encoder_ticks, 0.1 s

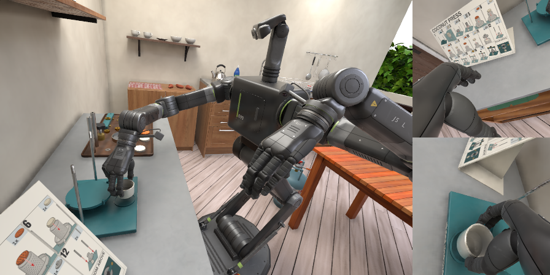R joints 72 16 -69 72 66 -61 1, 584 23 75, -1 0 -100, 63 77 -1, 50, tips 16 10 125, 24 75 126, 6 75 125, -10 43 56, -22 42 51. L joints 98 93 -62 131 88 -85 38, 345 368 294, 0 0 -100, -100 1 0, 96, tips 15 12 123, 21 -106 124, 4 -106 125, -13 -107 122, -28 -104 102. Torso joints 272. Base. Camera 657 587 535, -50 -76 -42, -86 49 13
2870,2225,1261,2869,2799,1358,2056,50,16,10,125,24,75,126,6,75,125,-10,43,56,-22,42,51,3160,3108,1343,3536,3055,1076,2477,96,15,12,123,21,-106,124,4,-106,125,-13,-107,122,-28,-104,102,272,0,0,2048

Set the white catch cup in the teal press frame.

2860,2216,1258,2852,2791,1376,2050,35,17,26,124,23,67,124,6,68,124,-10,43,55,-21,41,52,3160,3107,1343,3537,3055,1076,2478,96,15,12,123,21,-106,124,4,-106,125,-13,-107,122,-28,-104,102,272,0,0,2048
